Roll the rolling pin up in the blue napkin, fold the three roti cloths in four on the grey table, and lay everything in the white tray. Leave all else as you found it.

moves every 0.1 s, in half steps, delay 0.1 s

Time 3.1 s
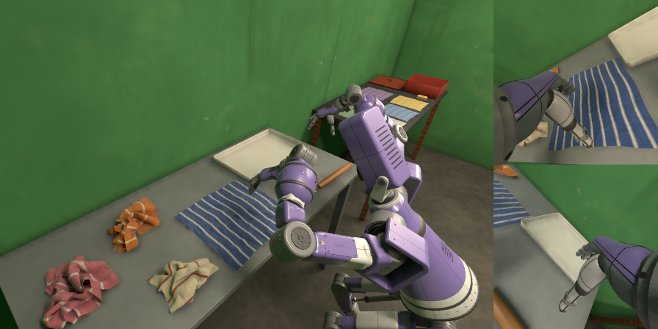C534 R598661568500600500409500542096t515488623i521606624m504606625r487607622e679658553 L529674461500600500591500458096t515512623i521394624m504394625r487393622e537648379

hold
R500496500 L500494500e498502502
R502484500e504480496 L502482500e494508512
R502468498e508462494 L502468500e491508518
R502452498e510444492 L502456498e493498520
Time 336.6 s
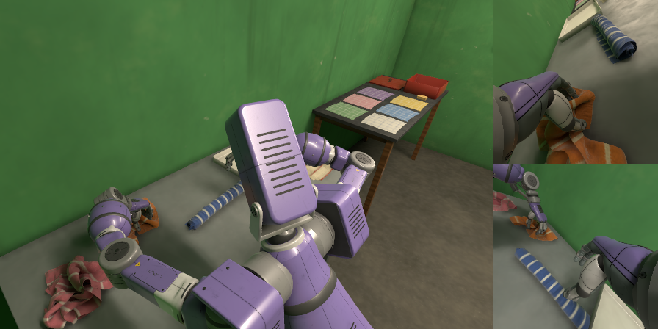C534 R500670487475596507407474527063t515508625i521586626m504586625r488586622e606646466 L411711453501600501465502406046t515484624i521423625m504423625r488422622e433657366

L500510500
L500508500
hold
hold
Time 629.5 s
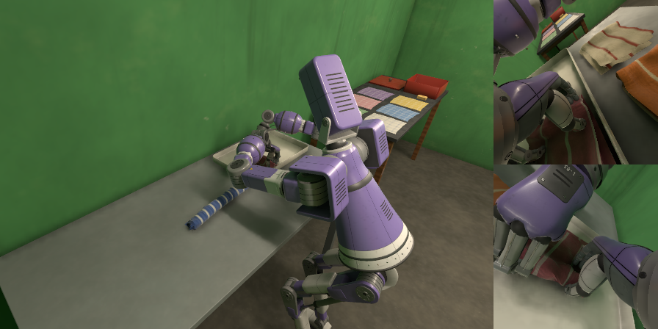C534 R521713585499600499434498425049t516514624i521577625m504578625r487577622e603669579 L543713568501600501435501424044t515483624i521424626m504424625r488424622e503668481

R504506504i500507500m500507500r500504500 L502506504t500502500i500495500m500494500r500497500
R504506504t500498500i500507500m500507501r500504500 L502504502
R504504504t500496500i500506500m500505501r500504500 L504506502t500503500i500495500m501494500r500497500
R504506506t500494500i500506500m501505501r500504500 L504506504i500497500
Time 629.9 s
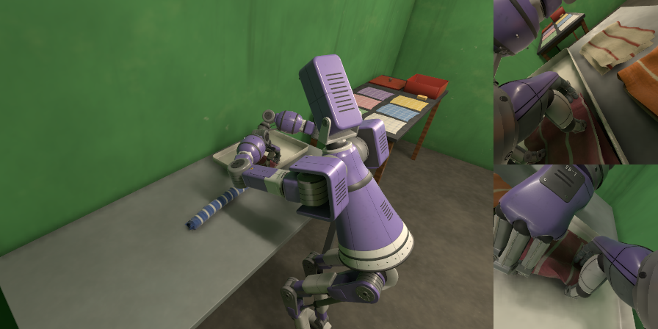C534 R522713585499600499434498424058t515512624i521585625m503586624r487582622e603669579 L543713569500600501435501424051t515485624i521419625m504419625r488421622e503668482

R504506504i500503500m501504501r500503500 Lt500504500i500496500m500495501r500497500
R504506504t500496500i500501500m501505500r500504500 L504504502t500504500m500497501
R504506504t500497500i500498500 L504506502m499502500
Rm500503500
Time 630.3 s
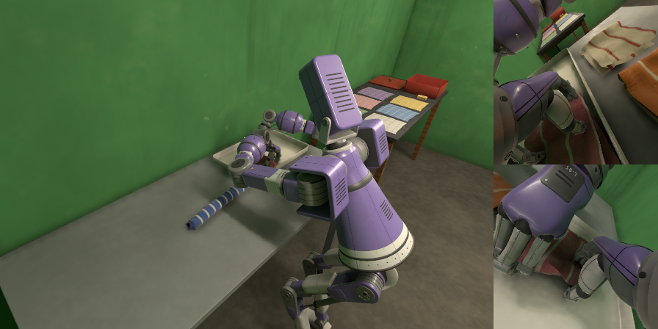C534 R523713586498600498434498425069t515507624i521590625m504590625r487587622e604669579 L544713569500600501435501424058t515488624i521417625m504414626r488418622e504668482

Rm500501501 Lt500495500i500502500m500500499r500503500
Lt501488500i500507500m500501500
Rm500499501 Lt501482499i500510500m500502500
Rm500499501 Lt501484498i500509500m500504500r500502500
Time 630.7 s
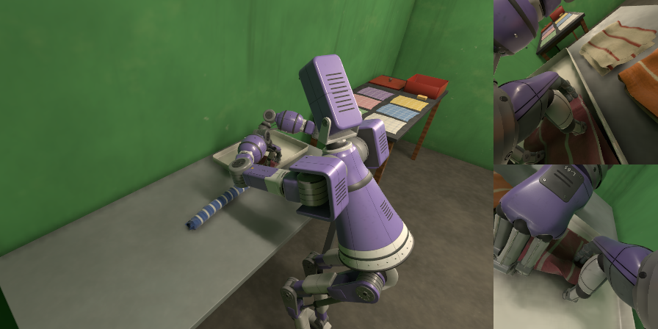C534 R523713587499600499434498425070t515505624i521589625m504592625r487589622e604669579 L544713569500600500435500424055t514486624i521417625m504416625r488420622e504668483

Rm500498501 Li500507499m500505499r500504500
Lt501496500m500505500r500506500
Rm499497501 Lt500501501r500506500
R502504502 L500500500t500502501r500503500
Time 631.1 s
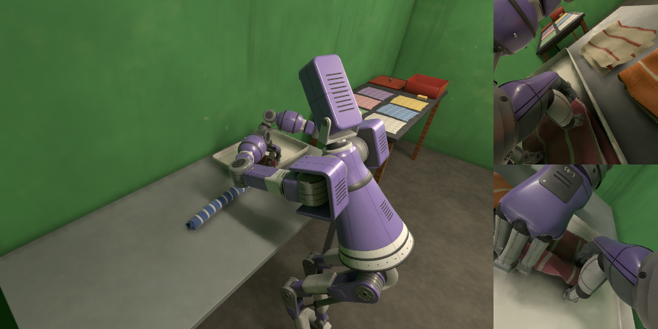C534 R523713587498600498434498425070t515505624i521588625m504591625r487589622e604669579 L544713569500600500435500424032t515472623i521427625m504421625r488424622e504668483

R502498502m500497501 L500494502t500508501i500496501m500499500r500497500
R502488502m500497500 L500484502t500511501i500495501r500495500
R500476500m500497500 L500472500t500516501i500490501m500494500r500490500
R498466500t500501500 L500466498i500493500m500495500
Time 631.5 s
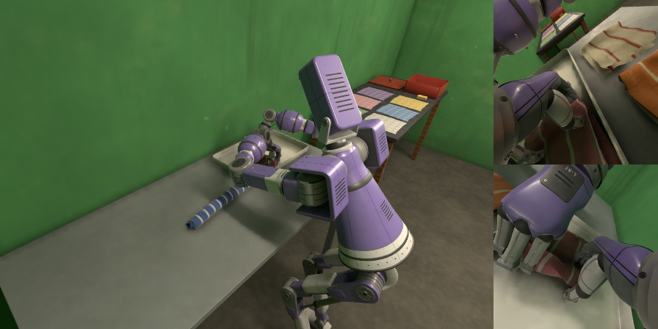C534 R524712587499600498434498424068t515505624i521588625m504589626r487589622e604668580 L544712570500600500435500424040t515478624i521424625m504422625r488424622e504667483

R498460500m500500499 L500462500t500507500
R498456502t500503500i500498500m500499499r500497500 L500458500t500501500i501500500m500501500r500500499
R494452504t500511500i500494500m500497499 L500452498i500501500m500501500
R492452504502498498500t500505500i500495500m500496500r500497500 L502450496t500498500i500501500m500500501r500503500
